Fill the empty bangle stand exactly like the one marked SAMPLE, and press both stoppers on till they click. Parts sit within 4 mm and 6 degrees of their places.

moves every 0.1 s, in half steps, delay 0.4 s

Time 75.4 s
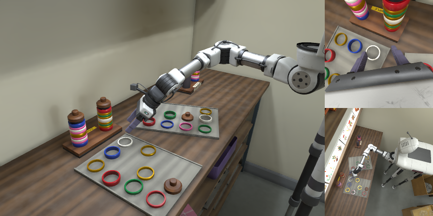C527 R466625450436577497495500600069e569566514

hold
R500498500
hold
hold
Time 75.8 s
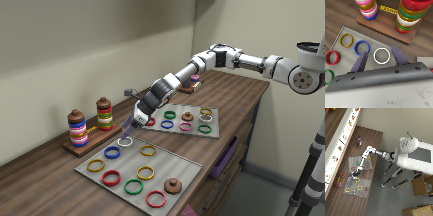C527 R464627446436577496494500600069e566567511

R500498500
hold
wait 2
R500518500e497502499
R501536502
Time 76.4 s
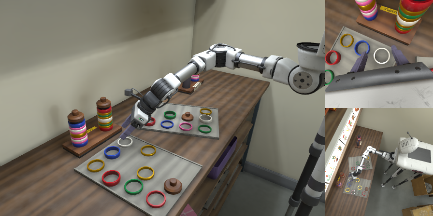C527 R464626446436577496494500600069e566567511

R501544502
R501544502
R500536500
R500524500
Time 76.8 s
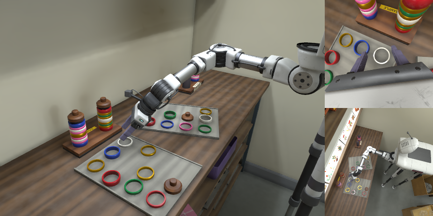C527 R464629446436577496494500600069e565567510

R500512500
hold
R500500500
hold
